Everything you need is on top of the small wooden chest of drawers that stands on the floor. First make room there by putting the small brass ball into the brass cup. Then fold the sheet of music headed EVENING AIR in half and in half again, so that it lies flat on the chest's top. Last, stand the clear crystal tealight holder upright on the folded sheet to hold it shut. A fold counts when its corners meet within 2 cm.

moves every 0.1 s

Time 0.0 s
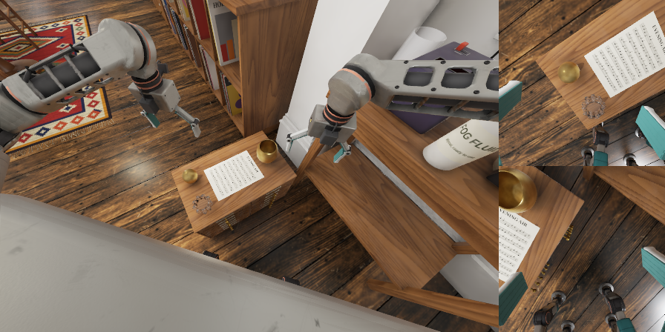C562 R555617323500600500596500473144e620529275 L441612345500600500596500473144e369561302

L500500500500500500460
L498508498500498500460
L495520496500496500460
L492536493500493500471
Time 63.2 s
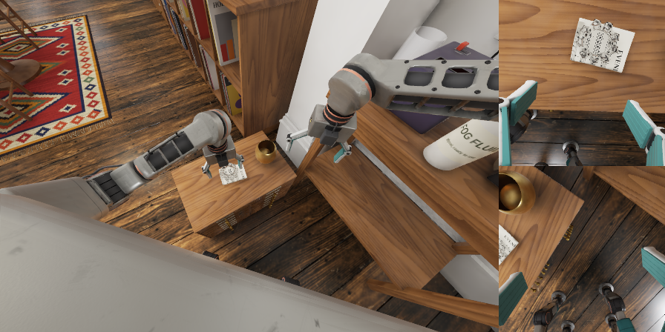C562 R554617322500600500596500473144e620529275 L478650324500600500594500533115e406607287

hold
hold
hold
hold
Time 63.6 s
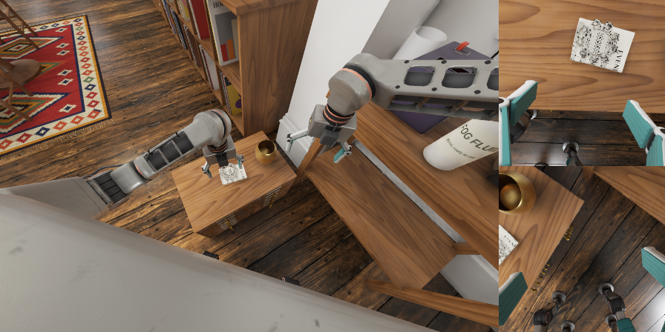C562 R554617322500600500596500473144e620529275 L478650324500600500594500533115e406607287

done
